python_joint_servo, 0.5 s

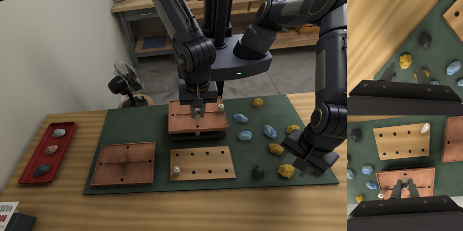R joints -6 34 6 94 -27 59 26, 492 -162 152, 0 0 -100, 0 -100 0, 18. L joints -8 68 2 47 -23 70 -35, 652 113 65, 0 0 -100, -80 -60 0, 55. Torso joints 534. Base. Camera 875 -195 615, -64 -8 -77, 0 99 -11
right.servo_j([-0.102, 0.590, 0.100, 1.637, -0.472, 1.034, 0.453])
right.gripper.move(0.018)
left.servo_j([-0.139, 1.191, 0.038, 0.815, -0.405, 1.219, -0.613])
left.gripper.move(0.055)
torso.move(0.534)
base.move(0.000, 0.000, 0.000)

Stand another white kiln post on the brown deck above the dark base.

right.servo_j([-0.088, 0.657, 0.076, 1.668, -0.499, 0.932, 0.470])
right.gripper.move(0.000)
